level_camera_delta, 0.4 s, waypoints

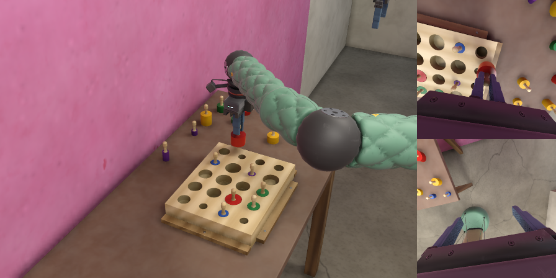R 587 625 1620, 0 100 0, 47 0 88, 110. L 80 808 1216, 0 100 0, 47 0 88, 12. Camera 942, -1 57 82, 100 1 0

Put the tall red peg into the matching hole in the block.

R500500499500500500500 L483512422500500500488
